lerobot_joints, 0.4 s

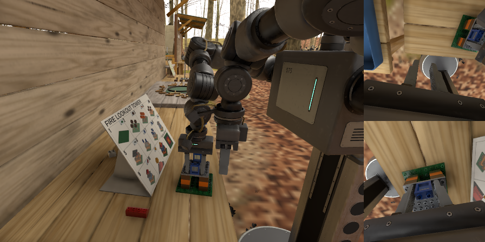R joints 103 -8 -113 91 -65 12 -67, 468 39 848, 0 0 -100, 97 -24 0, 41. L joints 120 30 -111 129 -70 17 -7, 420 199 963, 0 0 -100, -25 -97 0, 25. Torso joints 667. Base. Camera 557 622 1237, -7 -94 -34, -100 7 1
{"right_j1.pos": 102.9, "right_j2.pos": -7.9, "right_j3.pos": -113.2, "right_j4.pos": 91.2, "right_j5.pos": -64.7, "right_j6.pos": 12.3, "right_j7.pos": -67.1, "right_grip.pos": 37, "left_j1.pos": 119.8, "left_j2.pos": 30.1, "left_j3.pos": -110.7, "left_j4.pos": 128.8, "left_j5.pos": -70.0, "left_j6.pos": 16.7, "left_j7.pos": -7.5, "left_grip.pos": 23, "t1.pos": 666.9, "forward.pos": 0.0, "left.pos": 0.0, "turn_left.pos": 0.0}

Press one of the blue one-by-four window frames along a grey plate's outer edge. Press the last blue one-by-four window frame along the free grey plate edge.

{"right_j1.pos": 106.4, "right_j2.pos": -6.9, "right_j3.pos": -110.8, "right_j4.pos": 92.5, "right_j5.pos": -66.4, "right_j6.pos": 15.3, "right_j7.pos": -66.7, "right_grip.pos": 37, "left_j1.pos": 119.8, "left_j2.pos": 30.1, "left_j3.pos": -110.7, "left_j4.pos": 128.9, "left_j5.pos": -70.0, "left_j6.pos": 16.7, "left_j7.pos": -7.4, "left_grip.pos": 23, "t1.pos": 667.0, "forward.pos": 0.0, "left.pos": 0.0, "turn_left.pos": 0.0}
